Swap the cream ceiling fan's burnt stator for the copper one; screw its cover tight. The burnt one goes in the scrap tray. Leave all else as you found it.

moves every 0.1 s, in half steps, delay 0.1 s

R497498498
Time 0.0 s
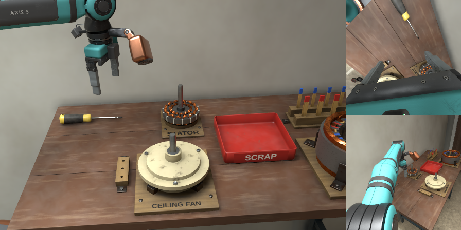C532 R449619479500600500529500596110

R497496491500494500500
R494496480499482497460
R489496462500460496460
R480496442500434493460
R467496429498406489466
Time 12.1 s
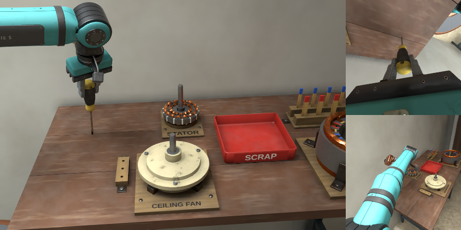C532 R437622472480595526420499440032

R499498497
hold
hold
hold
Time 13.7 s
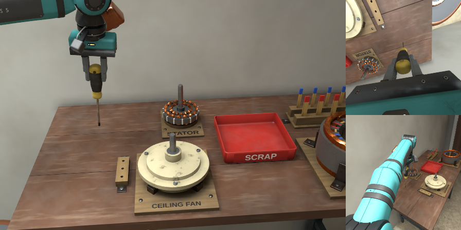C532 R447606463491599512401490508031

R589464421479646503500
R592468419480648501500
R594474418481650500500
R594480418485652497500
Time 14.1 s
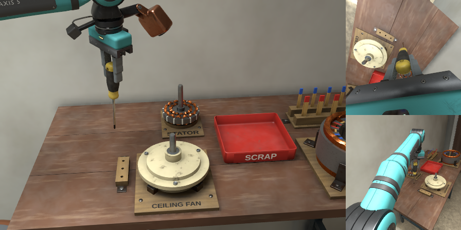C532 R462600451495600507437492577031

R590484420486650496500
R585490424487646494500
R578494431488642492500
R568498439489636491500
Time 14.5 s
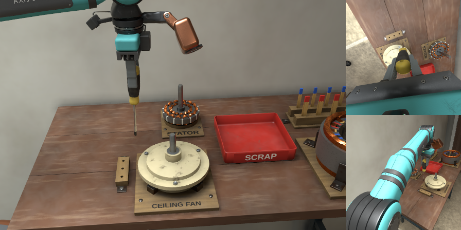C532 R476598439500600501513499599031

R551500454492616490500
R534502465494590491500
R519502481497558493500
R509500489498532496500
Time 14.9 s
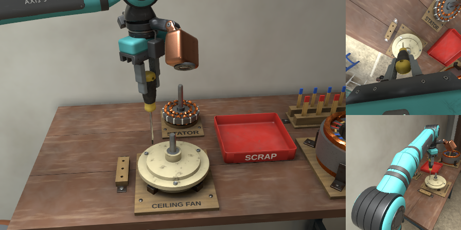C532 R485599432504600496568500573031

hold
hold
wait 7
R495496497
hold
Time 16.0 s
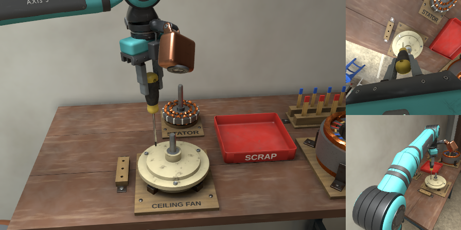C532 R486599431505600495575500567031

hold
R489500502502520501500
R480506506502540501500
R468512513502556501500
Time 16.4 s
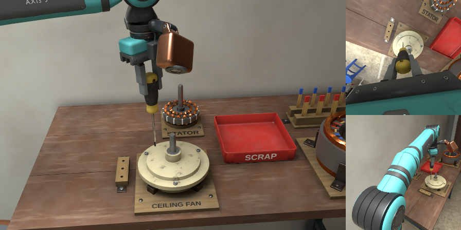C532 R485599431504600495577500564031

R461518516502562501500
R464524515500562500500
R472528510500562500500
R483526504500562500500
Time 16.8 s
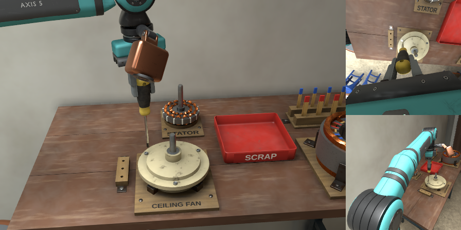C532 R480602434502600495594500535031

R490520501500564500500
R496514500500564500500
R496508500500564500500
R498504499500562500500
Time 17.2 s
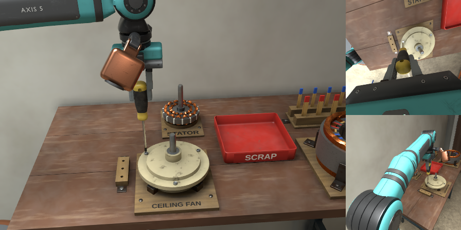C532 R479606434500600494600500501031

R497502498500562500500
R498500499500562500500
R497500498500564500500
R497502498500564500500
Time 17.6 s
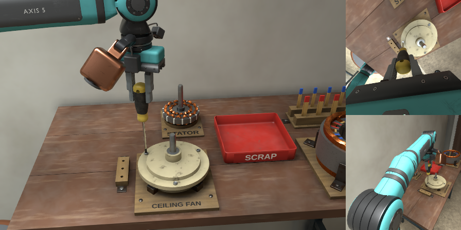C532 R479607434499600494594499467031

R497504498499554502500
R497504498499498502500
R497504498499436502500
R497504498499382502500
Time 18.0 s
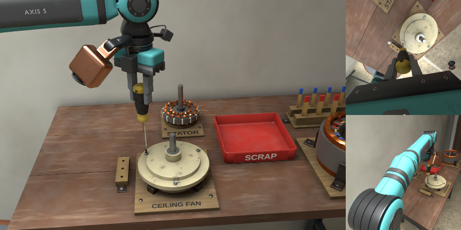C532 R479607434498600495586499449031

R497504498499358502500
R498504499499350502500
R498504499499348502500
R497502501499348502500
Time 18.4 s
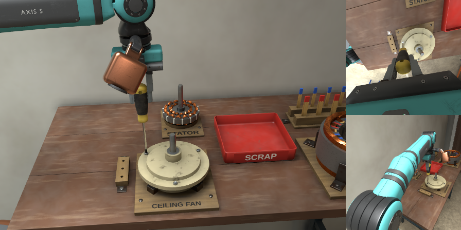C532 R479607434502600495598499519031

R497502501499348502500
R497502501499348502500
R496502500502348501500
R496502500502348501500
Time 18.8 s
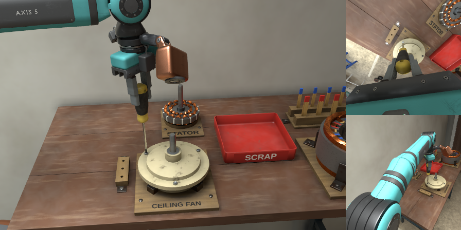C532 R479607434505600497554500584031

R496502500501350503500
R496502500501352503500
R497502501501352503500
R496502500501350503500
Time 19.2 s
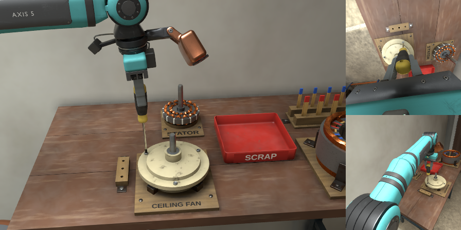C532 R479607434506600501476500597031

R496502500501348503500
R496502500501348503500
R496502500501348503500
R496502500500348504500
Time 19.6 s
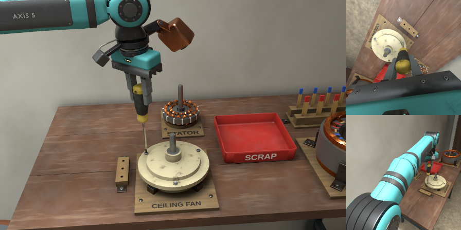C532 R479607434504600505413501550031

R496502500500348504500
R496502500500348504500
R496502500500348504500
R496502500500348504500
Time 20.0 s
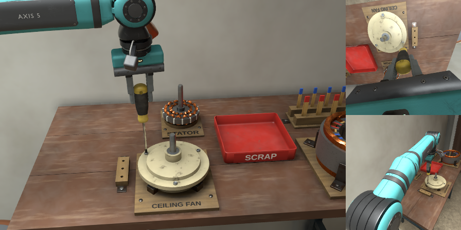C532 R479607434499600505404501471031

R497502498500348504500
R495502497500380504500
R495502497501424503500
hold
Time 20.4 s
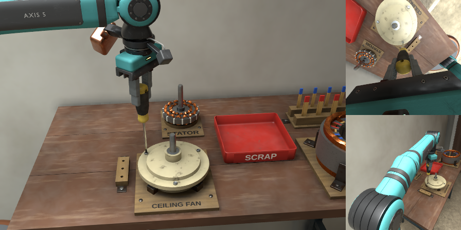C532 R479607434496600503449501414031

R496502500
hold
hold
hold
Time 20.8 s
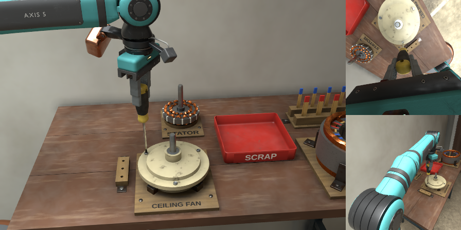C532 R479607434496600503457501410031

R497496498
R497492498499506502500
R497492498499544502500
R497492498499588502500
R497494498499624502500
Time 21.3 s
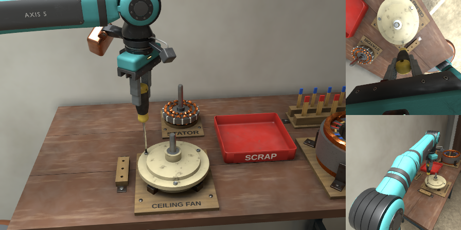C532 R479607434496600503448500415031

R498496499499642502500
R498496499500648500500
R497496498500650500500
R497498498500650500500
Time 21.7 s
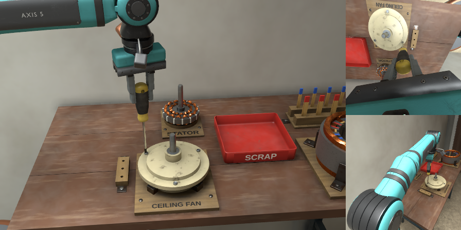C532 R479607434498600505404499473031

R497498498500650500500
R497498501500650500500
R497498501499650502500
R497498501499650502500
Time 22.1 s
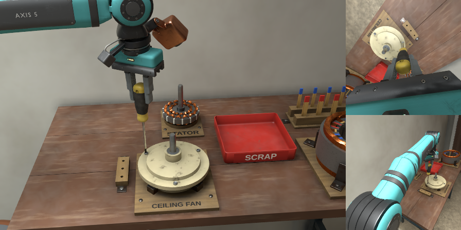C532 R479607434503600505415500552031

R497498498500650500500
R497498498500650500500
R497498498500648500500
R496496500499648502500
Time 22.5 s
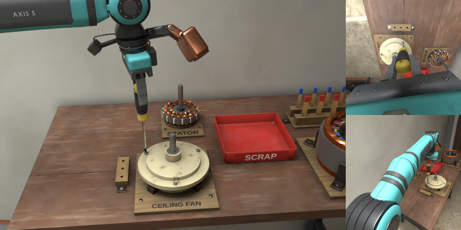C532 R479607434505600502480499598031

R497496501499650502500
R497496501497650501500
R498498499497650501500
R498498499497650501500
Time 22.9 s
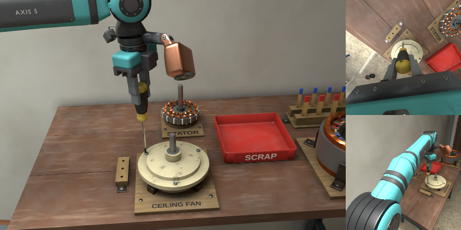C532 R479606434504600497557500582031

R497498498500650500500
R497496498500650500500
R497496498500650500500
R497500498499650502500
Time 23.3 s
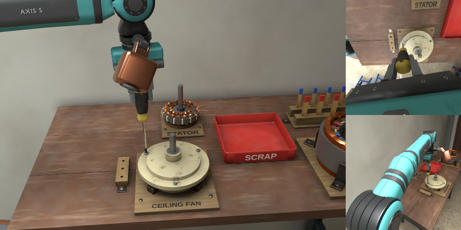C532 R479607434501600495599500515031

R498504499499644502500
R498506499499576502500
R498502499500488500500
R497500498500408500500
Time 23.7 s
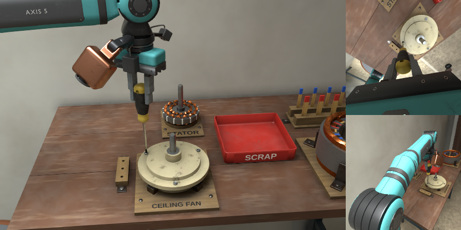C532 R479607434497600495587500451031

R497500498500368500500
R496500500500354500500
R497500501500350500500
R497500501500350500500
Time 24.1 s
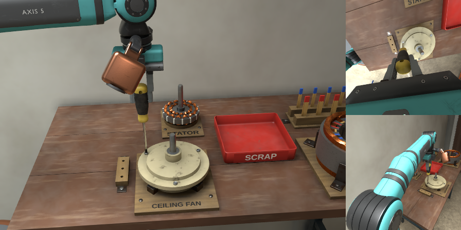C532 R479607434501600495599500516031

R497500501502350501500
R496500500502350501500
R496500500502348501500
R496500500502348501500
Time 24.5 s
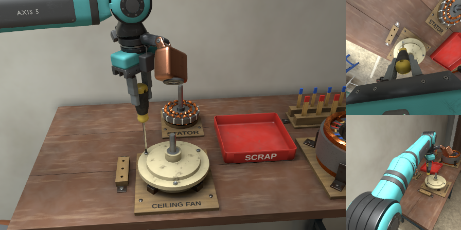C532 R479607434505600497557500582031

R496500500501348503500
R496500500501350503500
R496500500501350503500
R496500500501348503500
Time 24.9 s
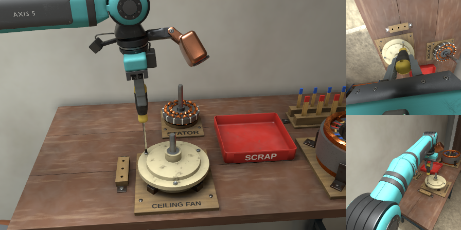C532 R479607434506600501479500598031

R496500500501348503500
R496500500501348503500
R496500500501350503500
R496500500499350502500
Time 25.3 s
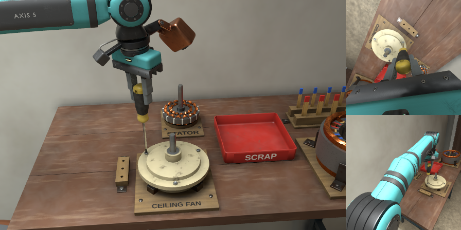C532 R479607434503600505414501551031

R497500498499348502500
R497500498499348502500
R497500498499348502500
R497500498499350502500
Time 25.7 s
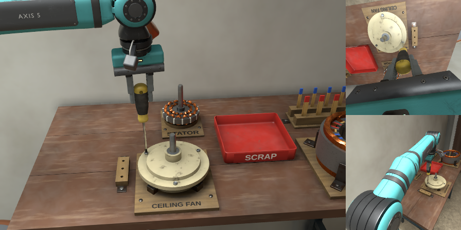C532 R479607434499600506404501472031

R497500498499350502500
R497498498499378502500
R497494498499420502500
R497492498499490502500
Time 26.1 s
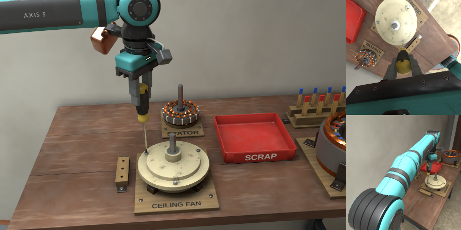C532 R479607434496600503449501414031

R497492498499560502500
R497492498499610502500
R497494498499638502500
R498496499500646500500
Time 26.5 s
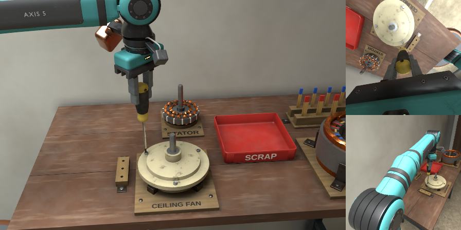C532 R479606434496600504427500432031

R496498500500650500500
R496498500500650500500
R496498500500650500500
R497498501500650500500
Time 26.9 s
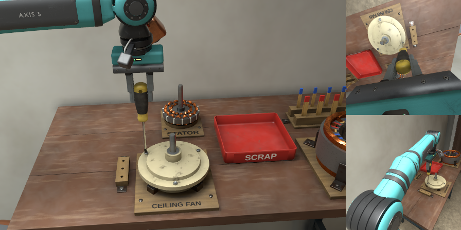C532 R479606434500600505400500506031

R497498501500650500500
R497498501500650500500
R497498501501650498500
R497498501503650499500
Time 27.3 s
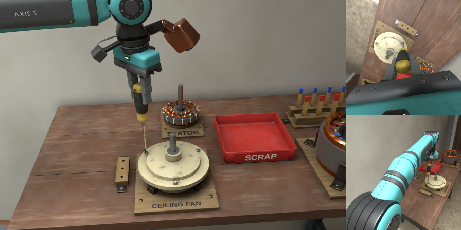C532 R479606434504600502436501577031

R497498501503650499500
R497498501502650501500
R496496500500648500500
R497496498499648502500
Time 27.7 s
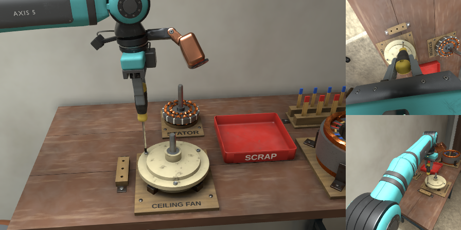C532 R479606434505600500512499599031

R497496498497650501500
R498498499499650502500
R498498499497650501500
R498498499500650500500
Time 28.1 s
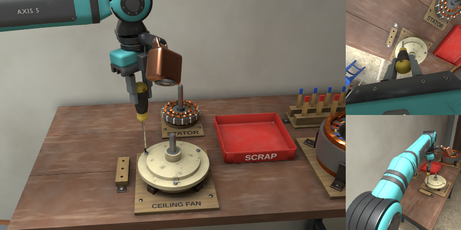C532 R479606434503600496580500559031

R497496498498650499500
R497498498500650500500
R496502500499650502500
R498504499500630500500
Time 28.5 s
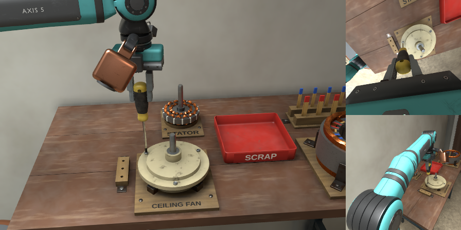C532 R479606434499600495598500482031

R498504499500586500500
R497502498500544500500
R497500498
hold
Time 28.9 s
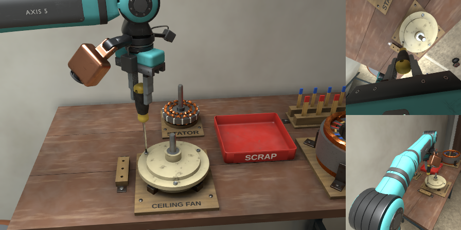C532 R479607434497600496579500439031

hold
R498500499499454502500
R498500499499408502500
R498500499500368500500
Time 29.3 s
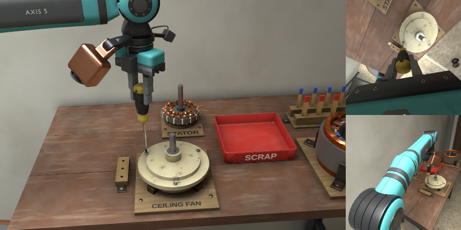C532 R479607434497600496584500445031

R497500498500354500500
R497500498500350500500
R497500501500348500500
R497500501500348500500
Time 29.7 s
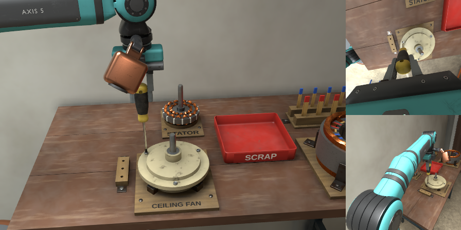C532 R479607434501600495598500519031

R497500501500348500500
R496500500502348501500
R496500500502348501500
R496500500501346503500
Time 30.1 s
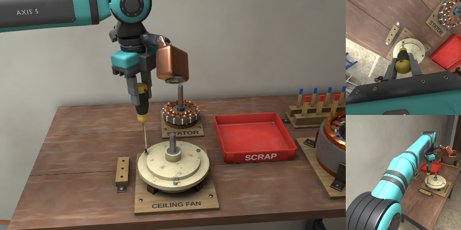C532 R479607434505600497554500584031

R496500500501346503500
R496500500501346503500
R496500500501348503500
R496500500501348503500
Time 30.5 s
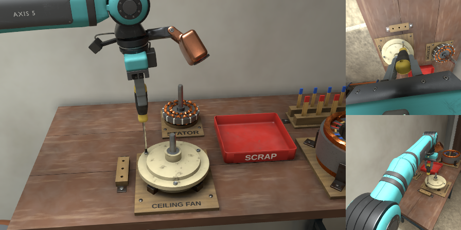C532 R479607434506600501475500597031

R496500500501348503500
R494500498501348503500
R494500498501348503500
R495500497499348502500
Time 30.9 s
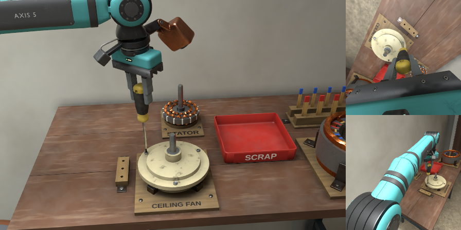C532 R479607434503600505412501548031

R497500498498348503500
R497500498498348503500
R497500498498346503500
R497500498499346502500
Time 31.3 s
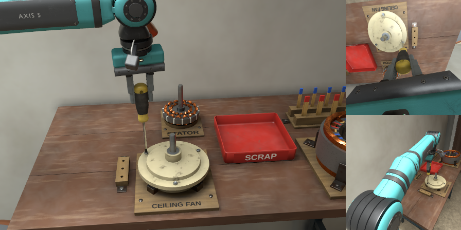C532 R479607434499600506405501470031

R497500498499350502500
R497496498499384502500
R497492498499432502500
R497492498499506502500
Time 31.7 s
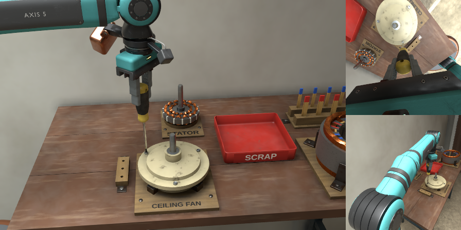C532 R479607434495600503450501413031

R497492498497572501500
R497494498497618501500
R497496498497640501500
R498498499500646500500
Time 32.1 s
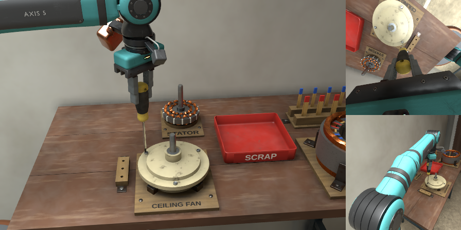C532 R479606434496600503424499435031

R497498498501648498500
R497498501501650498500
R497498501501650498500
R497498501500650500500
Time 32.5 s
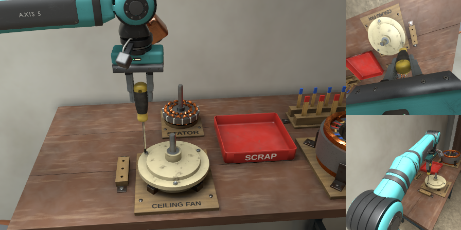C532 R479606434500600505400500510031

R497498501500650500500
R497498501501650498500
R497496501501650498500
R497498501501650498500
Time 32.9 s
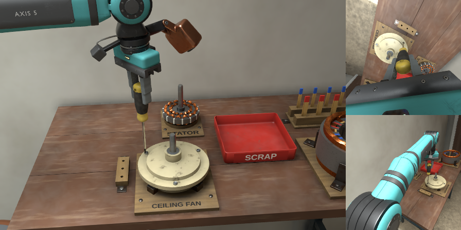C532 R479606434504600502439501579031

R497498501500650500500
R498498499500650500500
R498498499498650499500
R497498498498650499500
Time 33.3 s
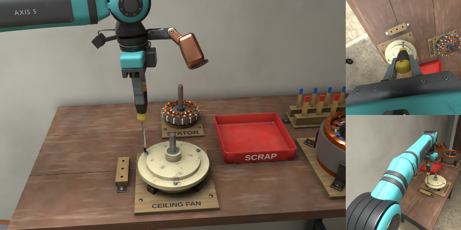C532 R479606434505600499516500599031

R497498498498650499500
R496498500500650500500
R497496498500650500500
R498496499500650500500
